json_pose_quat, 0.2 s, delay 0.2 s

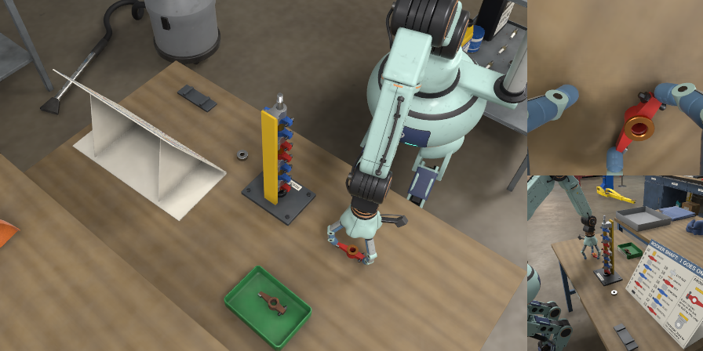R 423 44 18, 0 0 -100, 100 -8 0, 82, tips 0 -47 147, 43 25 147, -43 25 147. Base. Camera 1076 217 1171, -49 -33 -80, -53 85 -2
{"arm": {"position": [0.423, 0.044, 0.018], "rotation": [0.003, 0.736, 0.677, 0.000], "gripper": 0.082, "thumb": [0.000, -0.047, 0.147], "index": [0.043, 0.025, 0.147], "middle": [-0.043, 0.025, 0.147]}, "base": [0.000, 0.000, 0.000]}

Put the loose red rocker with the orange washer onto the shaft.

{"arm": {"position": [0.424, 0.044, 0.055], "gripper": 0.067, "index": [0.035, 0.023, 0.146], "middle": [-0.036, 0.024, 0.146]}}
